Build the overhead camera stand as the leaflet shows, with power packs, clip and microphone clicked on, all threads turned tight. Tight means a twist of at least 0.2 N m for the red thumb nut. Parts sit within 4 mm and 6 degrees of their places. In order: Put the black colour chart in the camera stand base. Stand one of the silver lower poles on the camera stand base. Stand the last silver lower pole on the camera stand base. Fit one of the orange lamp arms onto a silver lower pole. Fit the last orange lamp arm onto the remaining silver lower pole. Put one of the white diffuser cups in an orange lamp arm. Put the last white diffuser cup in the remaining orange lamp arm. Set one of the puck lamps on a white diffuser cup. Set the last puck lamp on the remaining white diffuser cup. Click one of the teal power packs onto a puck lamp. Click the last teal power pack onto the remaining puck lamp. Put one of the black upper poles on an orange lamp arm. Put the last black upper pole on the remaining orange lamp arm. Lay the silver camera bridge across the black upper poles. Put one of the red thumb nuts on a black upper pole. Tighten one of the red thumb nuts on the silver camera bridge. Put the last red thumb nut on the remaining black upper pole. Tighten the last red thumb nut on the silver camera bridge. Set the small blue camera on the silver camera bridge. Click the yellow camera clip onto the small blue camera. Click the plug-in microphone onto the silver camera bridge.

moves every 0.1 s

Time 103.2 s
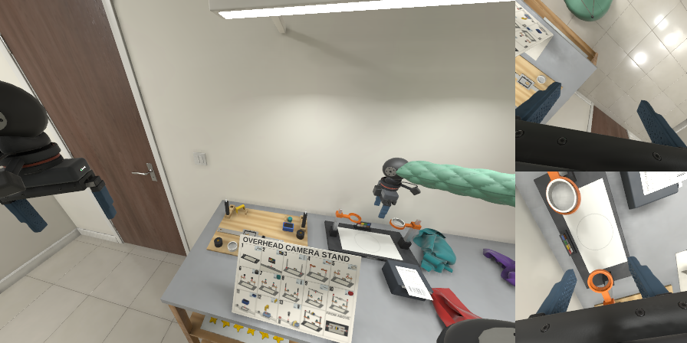C530 R635637395503600500465501406075e687554284 L407568313500600500404500471110e309539237

R444504498500508500500
R444506498500509500500
R444506497500509501500
R444505497500509501500
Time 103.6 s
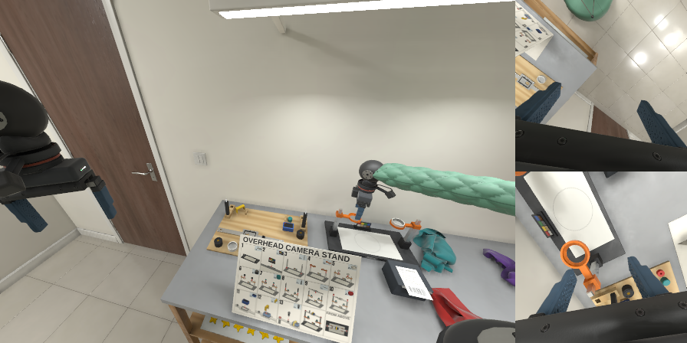C530 R611640395503600499453501412075e683561294 L407568313500600500404500471110e310538237

R445505497500508500500e485522535
R445505497500508500500e482521537
R444504497501508500500e480520538
R443506497501509501500e477523539
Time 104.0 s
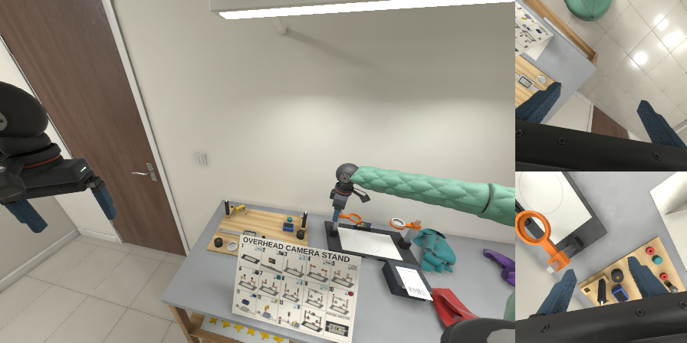C530 R588643394503600499443501418075e677569308 L408568313500600500404500471110e310538237

R444505497500509501500
R444506497500508500500
R444506497500508500500
R444505497500509501500
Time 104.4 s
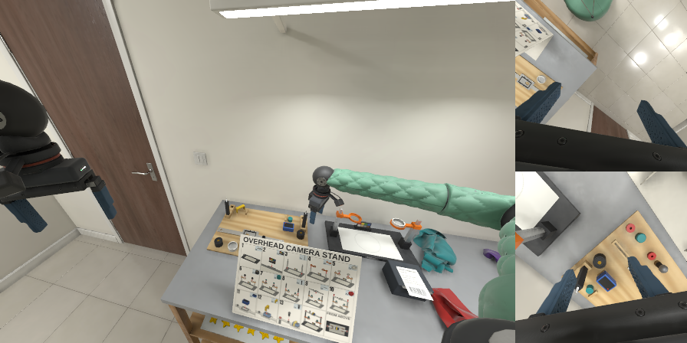C530 R565646393503600499433501426075e668579322 L408568313500600500404500471110e310538237

R444505497501509501500
R444505497501508500500
R444506497500508500500e460522538
R443506497500509500500
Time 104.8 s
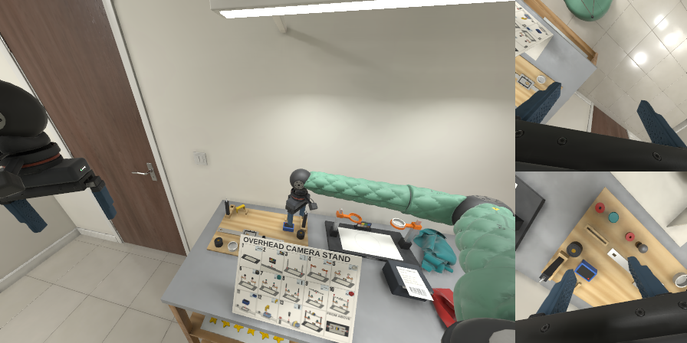C530 R542649392502600499424501435075e654588337 L408568312500600500404500471110e310538237

R444505498501509501500
R445505497501508501500
R444506497500508501500
R445506497500509500500
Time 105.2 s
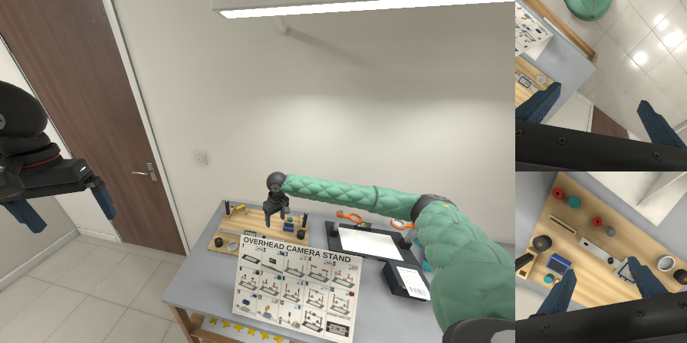C530 R518652392501600499416501446075e636597349 L408568312500600500404500471110e311538237

R446507498501509500500e451517527
R447508497501508501500
R449510498500508501500
R451513498500508501500
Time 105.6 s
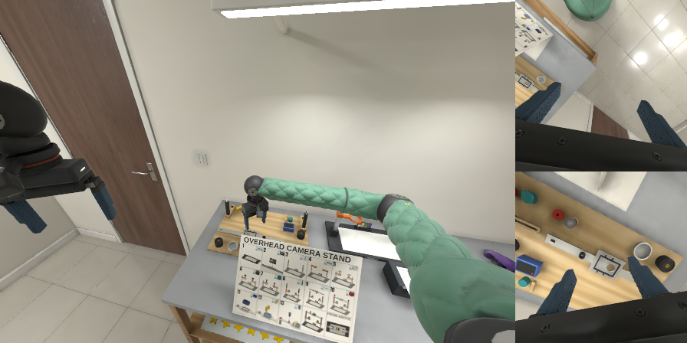C530 R495656391501600499410501457075e617604359 L408568312500600500404500471110e311538236

R456517498501507501500
R462521498501506501500
R467524498500505500500e464516507
R472528498500505500500
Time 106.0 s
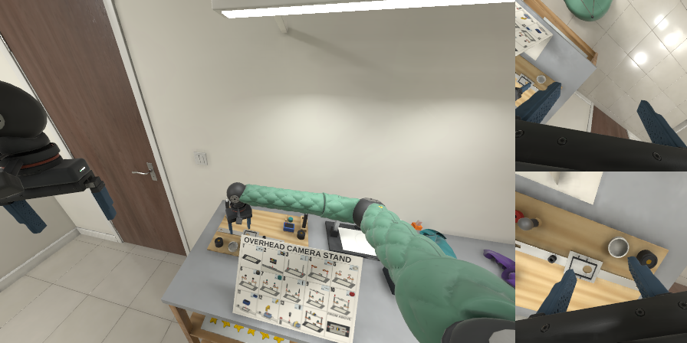C530 R478666391501600499406501465075e602612362 L408568312500600500404500471110e311538236

R477530499501504501500
R484533499
R490532499501501501500
R494529498500501500500
